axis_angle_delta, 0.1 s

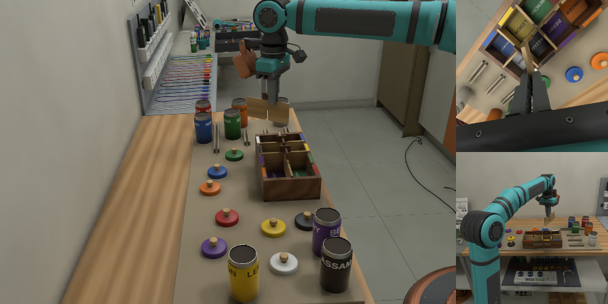R 712 -67 1068, 0 -1 -100, 25 97 -1, 4. Camera 497 961 1466, 29 -84 -47, -95 -30 -5

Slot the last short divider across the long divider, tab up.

position: -3.1 3.6 0.0; rotation: 0.04 -0.01 1.00 12.5; gripper: 0.0
